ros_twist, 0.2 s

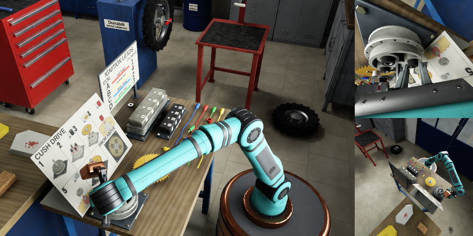R 877 -22 90, -9 -67 -73, 99 -13 0, 25. Base. Camera 981 786 1055, -34 -71 -62, -90 43 0

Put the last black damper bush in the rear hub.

twist: {linear: {x: -0.001, y: 0.000, z: -0.017}, angular: {x: 0.00, y: 0.00, z: 0.00}}
gripper: {position: 0.000}
cmd_vel: {linear: {x: 0.000, y: 0.000}, angular: {z: 0.00}}
